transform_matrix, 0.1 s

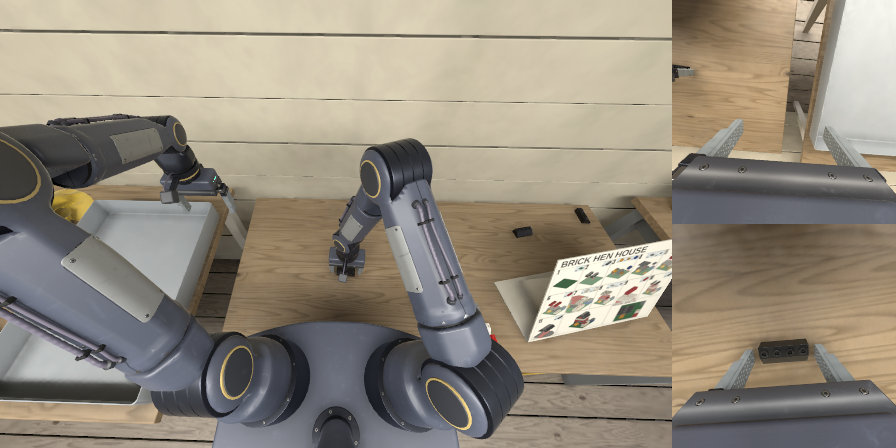R 393 -24 20, 0 0 -100, 6 100 0, 82. L 437 345 307, 0 0 -100, 0 100 0, 110. Base. Camera 44 3 836, 55 1 -83, 2 -100 0
right matrix: -0.998 0.060 0.000 0.393 0.060 0.998 -0.003 -0.024 -0.001 -0.003 -1.000 0.020; gripper: 0.082
left matrix: -1.000 0.000 -0.002 0.437 0.000 1.000 0.000 0.345 0.002 0.000 -1.000 0.307; gripper: 0.110
base: 0.000 0.000 0.000

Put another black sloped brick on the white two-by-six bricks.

right matrix: -0.998 0.060 0.001 0.393 0.060 0.998 -0.002 -0.024 -0.001 -0.002 -1.000 0.020; gripper: 0.042
left matrix: -1.000 0.000 -0.001 0.437 0.000 1.000 0.000 0.345 0.001 0.000 -1.000 0.307
